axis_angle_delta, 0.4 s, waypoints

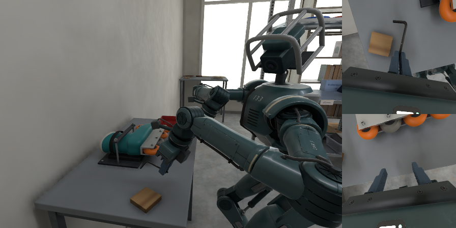R 382 100 110, 51 -2 -86, -1 -100 1, 63. L 449 332 87, 39 -11 -91, -43 -90 -7, 4. Base. Camera 330 831 438, 18 -94 -30, -98 -18 -1

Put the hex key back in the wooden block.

right position: 0.0 0.0 0.0
left position: -0.6 5.9 -3.5; rotation: 0.98 -0.20 -0.03 19.4; gripper: 0.0
base: 0.0 0.0 0.0
